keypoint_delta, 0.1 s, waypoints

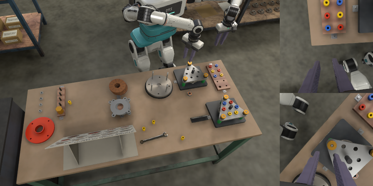R 323 1001 922, 0 100 0, 70 0 -71, 37. L 562 1003 1067, 0 100 1, -96 0 -28, 32. Base. Camera 1157, 0 84 54, 100 0 0

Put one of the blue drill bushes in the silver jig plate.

R431493486500500501500500500 L505514436503499491497499506 B500500500
